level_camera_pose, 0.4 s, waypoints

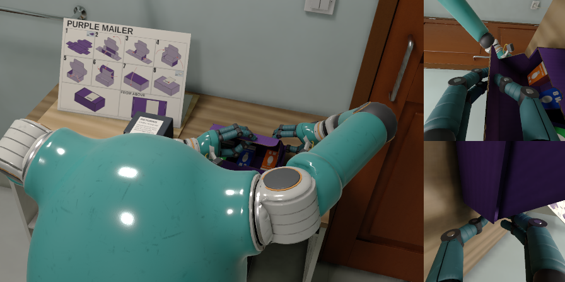R 241 943 1115, -65 65 40, -68 -73 6, 20, tips 0 -19 145, 12 18 146, -12 18 147. L 132 827 994, 95 1 32, -1 100 -1, 0, tips 0 6 144, 12 -10 147, -12 -5 146. Base. Camera 995, 2 64 76, 100 -4 0
R560736529435565540432427506020t500500500i500500500m500500500 L533707498595501532499600499000t500500500i500500500m500500500 B500500500

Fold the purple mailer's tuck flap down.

R560736529435565540431428506020 L533709500594484530508596526000t500486492i500517493m500510495
